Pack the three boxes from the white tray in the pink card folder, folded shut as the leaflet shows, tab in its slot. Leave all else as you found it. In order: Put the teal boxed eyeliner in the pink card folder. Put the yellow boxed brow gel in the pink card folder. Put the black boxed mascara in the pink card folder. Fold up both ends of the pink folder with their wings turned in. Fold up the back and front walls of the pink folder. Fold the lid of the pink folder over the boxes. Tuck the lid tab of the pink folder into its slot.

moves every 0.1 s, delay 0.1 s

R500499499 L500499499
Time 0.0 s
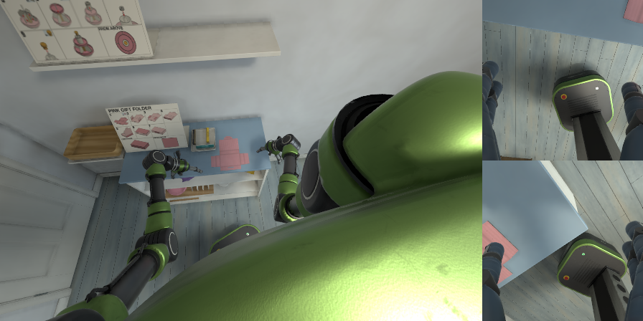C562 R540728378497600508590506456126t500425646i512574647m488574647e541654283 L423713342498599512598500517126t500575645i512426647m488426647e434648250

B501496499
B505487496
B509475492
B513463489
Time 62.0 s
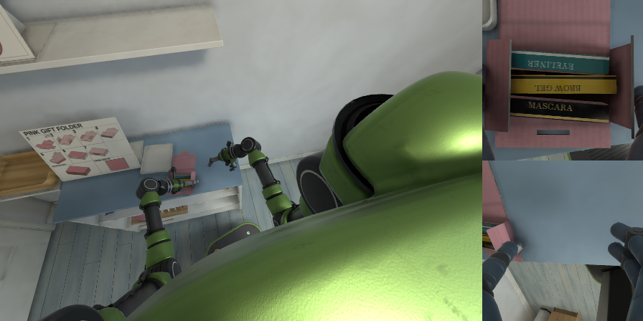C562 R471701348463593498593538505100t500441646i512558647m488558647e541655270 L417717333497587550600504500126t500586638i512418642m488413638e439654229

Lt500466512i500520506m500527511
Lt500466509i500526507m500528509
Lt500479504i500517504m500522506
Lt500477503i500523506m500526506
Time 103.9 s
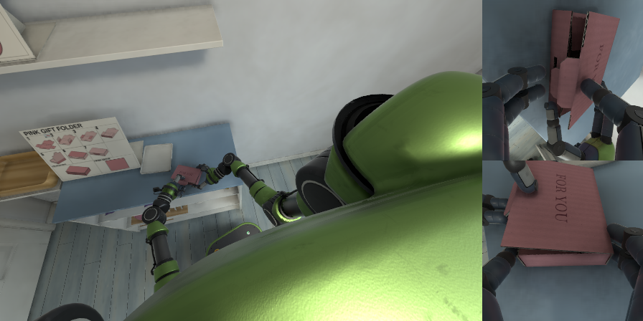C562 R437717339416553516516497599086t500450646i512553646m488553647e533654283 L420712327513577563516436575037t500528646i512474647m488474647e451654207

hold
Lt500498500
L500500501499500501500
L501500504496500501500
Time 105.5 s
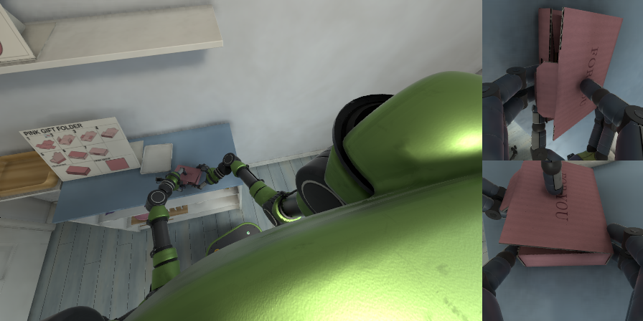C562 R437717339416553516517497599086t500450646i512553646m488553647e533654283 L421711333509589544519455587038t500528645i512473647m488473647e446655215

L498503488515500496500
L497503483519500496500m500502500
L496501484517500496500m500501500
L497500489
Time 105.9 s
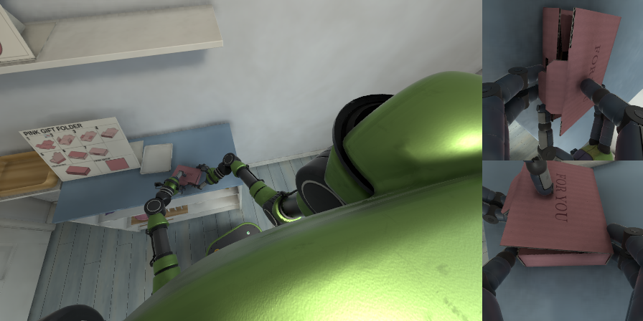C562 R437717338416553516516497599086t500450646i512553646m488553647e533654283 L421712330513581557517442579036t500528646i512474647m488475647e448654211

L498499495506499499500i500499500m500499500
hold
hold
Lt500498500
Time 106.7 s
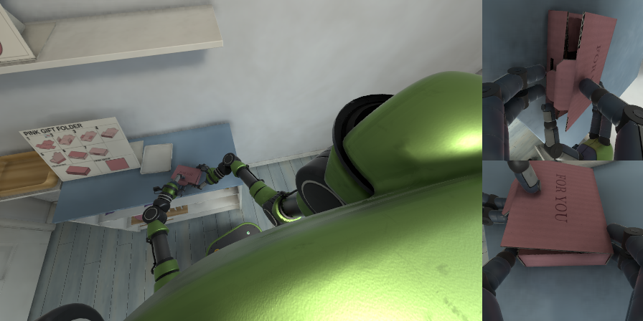C562 R437717338416553516516497599086t500450646i512553646m488553647e533654283 L420712328513576564515435574035t500526646i512474647m488474647e450654208

L499498494502500500500
Lt500500499
hold
L500499499
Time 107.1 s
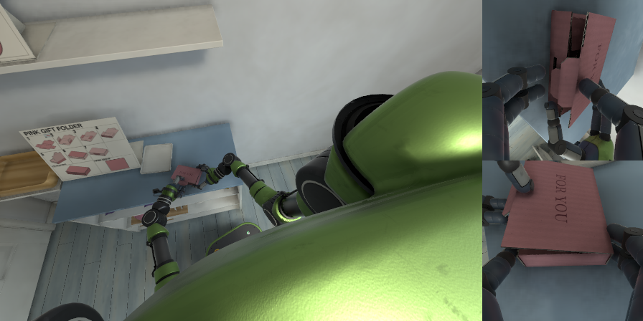C562 R437717339416553516516497599086t500450646i512553646m488553647e533654283 L420711326514574566515432572035t500526645i512474647m488474647e451654207

hold
hold
L501497500494500501500i500502499m500502499
L501494501489500503500t500494499i500506499m500506499
L501492502485500503500t500495499i500505499m500505499
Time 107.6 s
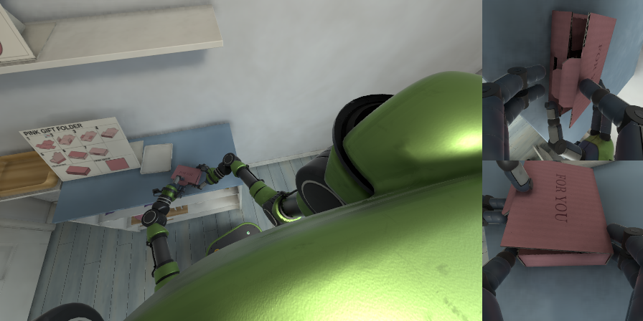C562 R437717338416553516516497599086t500450646i512553646m488553647e533654283 L420711326514575565515434573035t500527645i512474647m488474647e451654207

L501493503485500504500
L501494504485500503500t500502501i500498500m500498500
L501494504485500504500i500499501m500498501
L501493504483500504500t500499500i500501500m500501500
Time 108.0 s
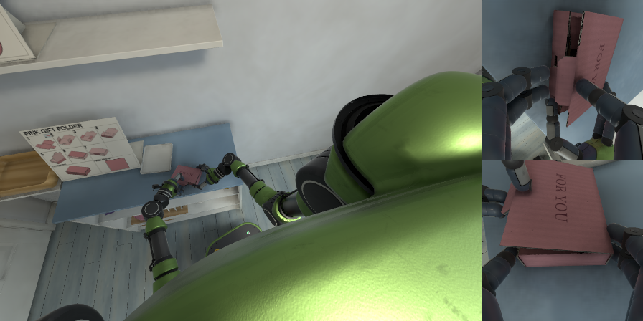C562 R437717338416553516516497599086t500450646i512553646m488553647e533654283 L420709327511586550518449584029t500524645i512478646m488478646e449654209

L501492506482500504500t500496499i500504499m500504499
L502493508480500504500i500504499m500504499
L502494511480499504500t500497500
L502496512483499504500t500498500i500503500m500502500
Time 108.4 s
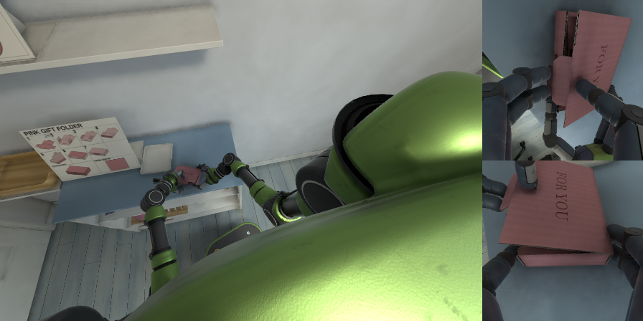C562 R437717338416553516516497599086t500450646i512553646m488553647e533654283 L421708329508594534520465591025t500521644i512480646m488480645e446655214

L503499513488499503500m500502500
L503501511i500502500
L502502508500500500500i500501500
L502503505503500499500t500501501i500501500m500501500
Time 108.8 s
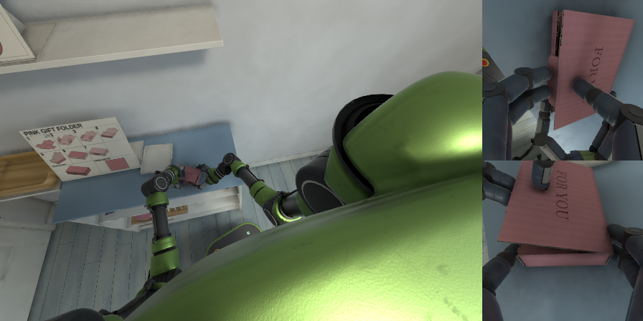C562 R437717338416553516516497599086t500450646i512553646m488553647e533654283 L421707332504598519520481596022t500519644i512480646m488480646e443654223

L501503502505500499500t500502501i500501500
L501504500505500499500m500500501
L500504499506500499500i500501500
L500504498507500499500t500501500i500501500
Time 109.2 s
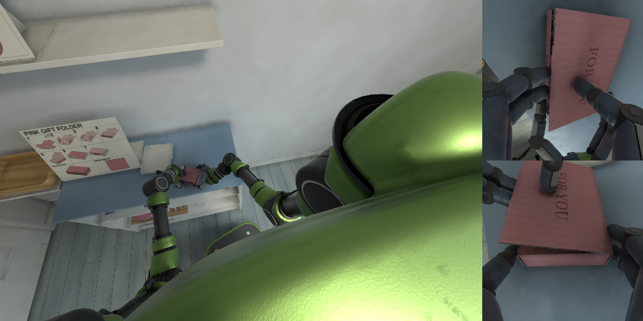C562 R437717339416553516517497599086t500450646i512553646m488553647e533654283 L421708333505597522520477595024t500521645i512479647m488479646e443655222

L500505498507500499500t500503501i500498500m500499500
L500505497506500499500
L500504498506500499500m500499499
L500504498505500499500
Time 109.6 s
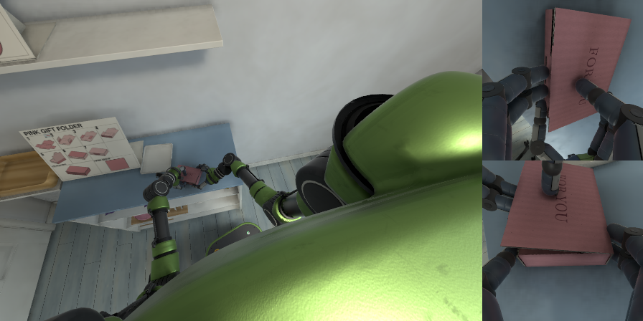C562 R437717339416553516517497599086t500450646i512553646m488553647e533654283 L421710333506595530519470593029t500523646i512477647m488477647e444655219

L500504498504500499500
hold
hold
hold
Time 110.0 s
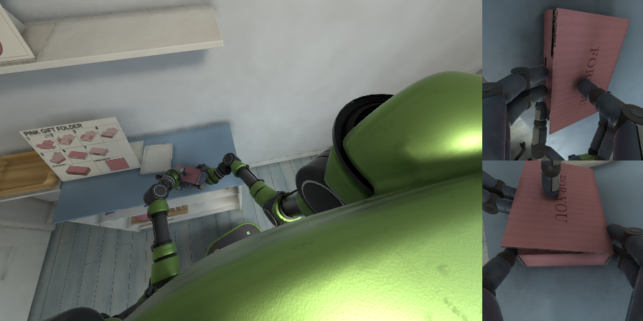C562 R437717339416553516517497599086t500450646i512553646m488553647e533654283 L421710333507594534519465592030t500524646i512477647m488477646e445655218

hold
hold
Lt500499500
hold
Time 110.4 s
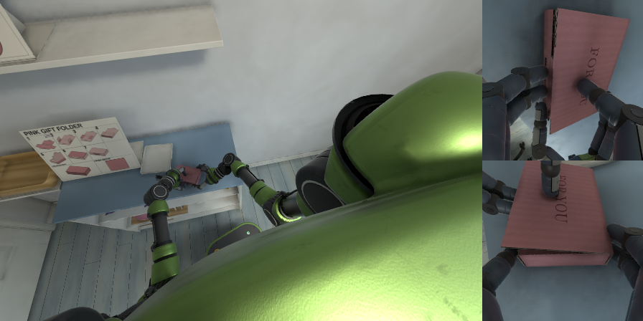C562 R437717339416553516517497599086t500450646i512553646m488553647e533654283 L421711333507594534519465592030t500524646i512477647m488477646e445655218

hold
L500503499
L500504499t500499499
hold
L500504499i500501500
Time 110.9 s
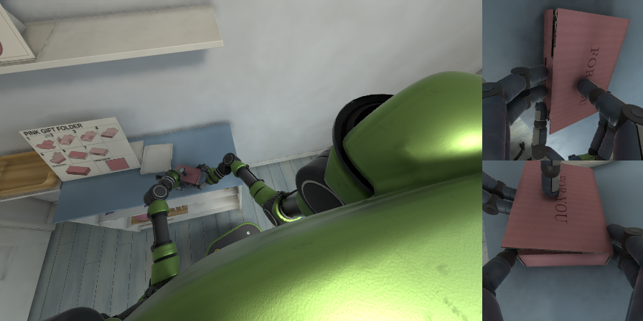C562 R437717339416553516517497599086t500450646i512553646m488553647e533654283 L421711333507594534519465592030t500524645i512477647m488477646e445655218

Lm500501501
hold
hold
Lt500498501
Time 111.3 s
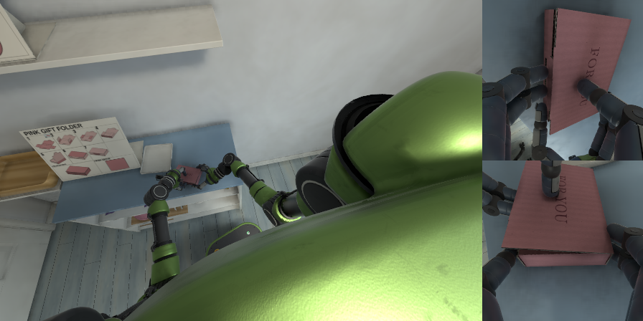C562 R437717339416553516517497599086t500450646i512553646m488553647e533654283 L421711333507594535519465592030t500524645i512477647m488477647e445655218

hold
L500503498
L500504498i500502499m500502499
hold
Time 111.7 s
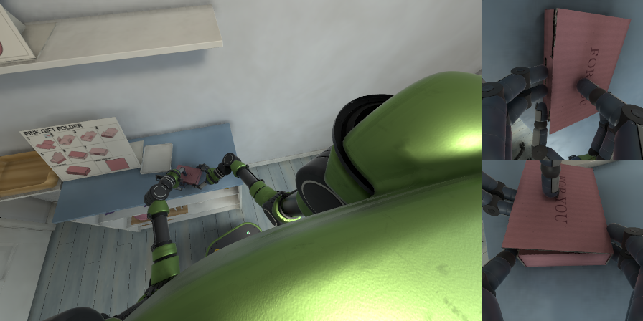C562 R436717339416553516517497599086t500450646i512553646m488553647e533654283 L421711333507593535519465591030t500524646i512477647m488477647e445655218

L500504498
hold
Lt500497500
L500502498499500500500
L500500497500500500500i500501500
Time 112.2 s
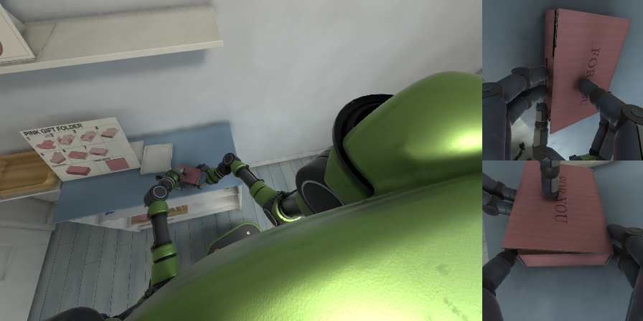C562 R436717339416553516517497599086t500450646i512553646m488553647e533654283 L421711333507593535519464591030t500525646i512478646m488477647e445655217

L500498495503500499500
L499497492505500499500t500496499
L499498490508500498500t500496499i500499500m500499500
L499500489512500497500m500499500
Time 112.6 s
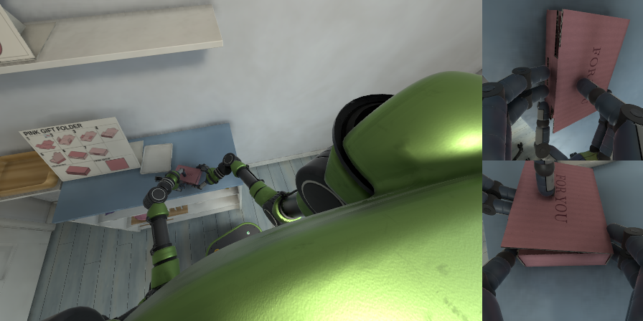C562 R437717338416553516517497599086t500450646i512553646m488553647e533654283 L421710331508592538519461590028t500523646i512478646m488478646e446655215

L499501492510500498500
L499501495
hold
hold
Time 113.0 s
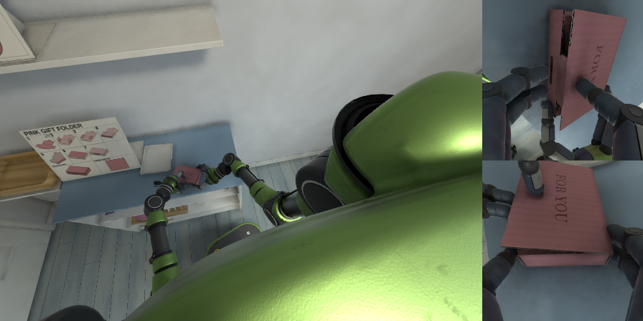C562 R437717339416553516516497599086t500450646i512553646m488553647e533654283 L421710329510588547518452586028t500522646i512477646m488477647e448654211

Lt500499499
R500499499
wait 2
Lt500499500
Lt500500501
Lt500502500i500499500m500499500
L500498499t500502500
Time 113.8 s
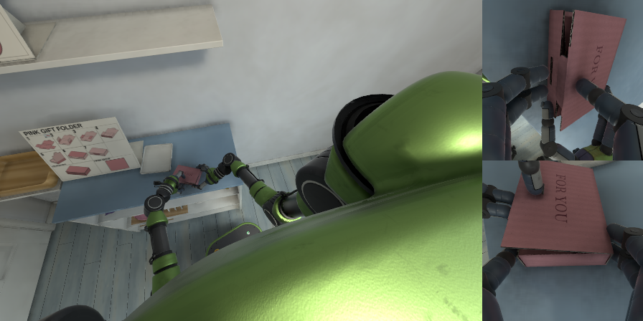C562 R437717338417553515516497599086t500450646i512553646m488553647e533654283 L421710329510588547518452586028t500523645i512477646m488477647e448654211

L499497497t500502500
L499496495504500499500
L499496493510500498500t500501500
L499499493512500497500
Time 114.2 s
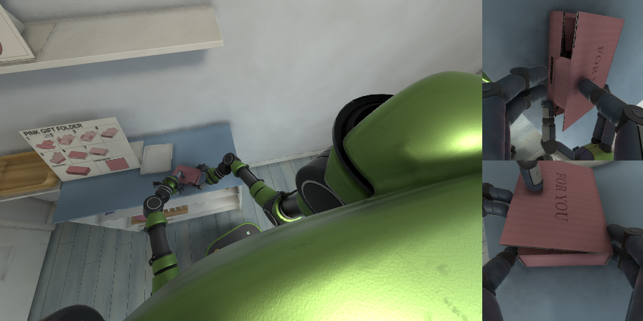C562 R437717338416553515516497599086t500450646i512553646m488553647e533654283 L420709328510587549518450585032t500525645i512476646m488476647e449654210

L499502495
L499504497
R501500500 L500504499501500500500
L500503500
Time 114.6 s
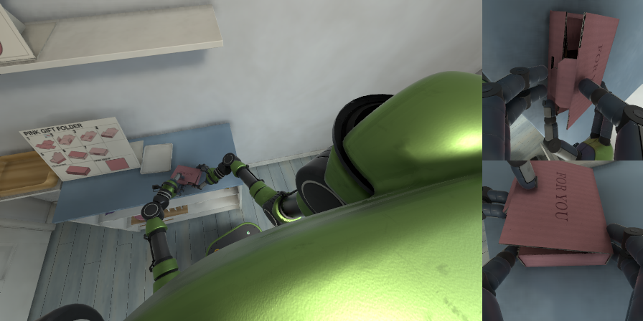C562 R437717338417553515516497599086t500450646i512553646m488553647e533654283 L420710327512581557517442580032t500526645i512476646m488476647e450654208

L500502500
hold
hold
Lt500499501
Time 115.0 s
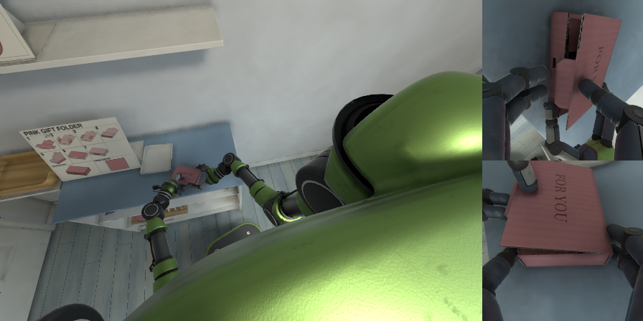C562 R437717338416553515516497599086t500449645i512553646m488553647e533654283 L420711327512582557517442580032t500526645i512476646m488476647e450654208

hold
L502500500499500500500t500499500m500501500
L504501500496499501500t500495498i500504499m500504499
L506502501495499501500
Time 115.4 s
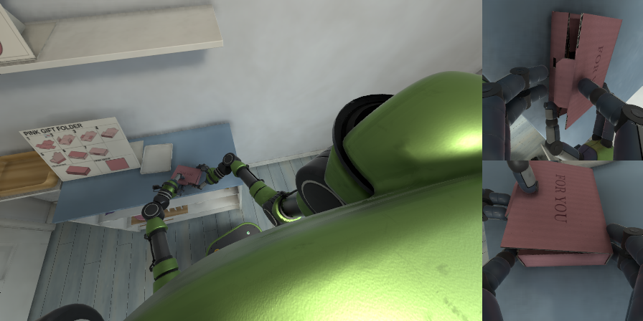C562 R437717338416553515516497599086t500449645i512553646m488553647e533654283 L420711327512582556517443580031t500525646i512476646m488477647e450654208

L505503503494499502500t500495498i500504499m500505499
L504503505494500501500i500503500
L503502506495500501500
L502501507495500501500i500502500
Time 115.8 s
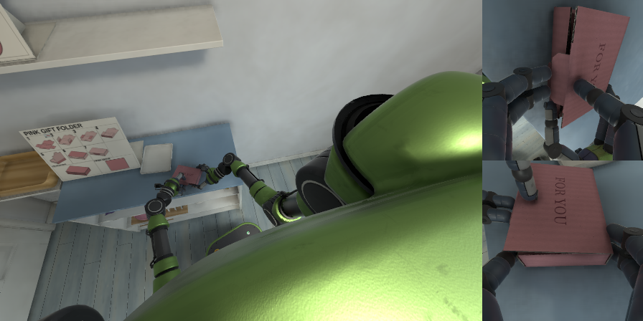C562 R437717339416553515516497599086t500449646i512553646m488553647e533654283 L421712329510586550517449584022t500520643i512480646m488481646e449654210

L502501506t500499501i500502500m500503500
hold
L501502502501500500500i500503499
L501502500503500500500t500498500m500504499
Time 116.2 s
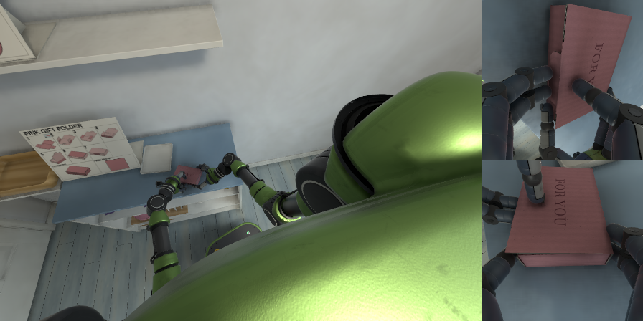C562 R437717339416553516516497599086t500449646i512553646m488553647e533654283 L422712330510587548517451586020t500518644i512481646m488481646e448654211

L500503500504500499500i500504499
L500503499m500505499
L500504499503500499500t500498500
L501504499m500504499
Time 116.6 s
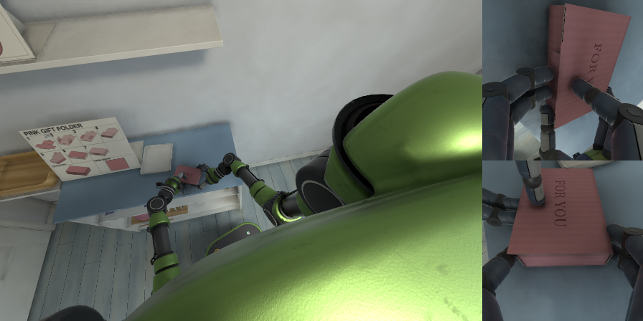C562 R437717339416553516516497599086t500449646i512553646m488553647e533654283 L422713330510586551517448584018t500518644i512483646m488482646e448654211

L501505500500500500500i500502500m500503499
Lt500499500i500501500m500501499
L501504500498500501500t500500501i500500501m500501500
Lt500501500
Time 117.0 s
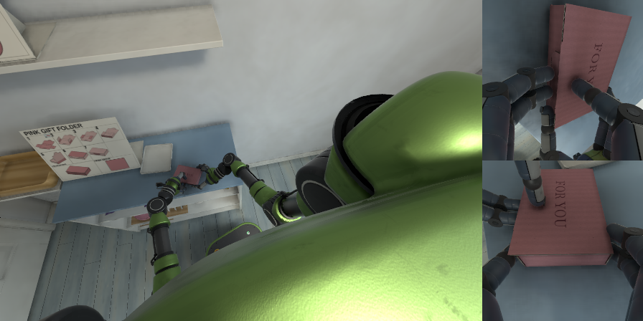C562 R437717339416553516517497599086t500449646i512553646m488553647e533654283 L422714330510585552517447583018t500518644i512483646m488483646e448654211

Li500499500m500500501
Lt500502501
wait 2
L500504500
L500505500
L500506500
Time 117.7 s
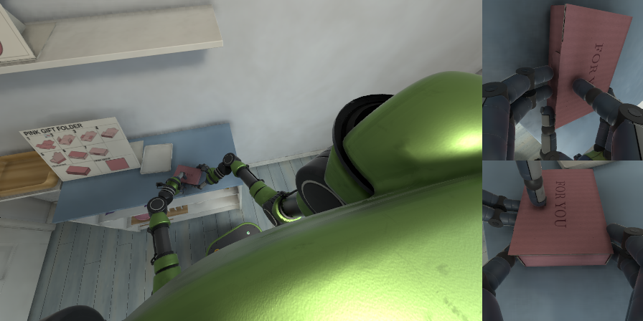C562 R437717339416553516517497599086t500449646i512553646m488553647e533654283 L422714330510585551517448584020t500519644i512482646m488482647e448654211

L500507500
hold
L500506501t500501501
Ri500482500m500476499 L500506502
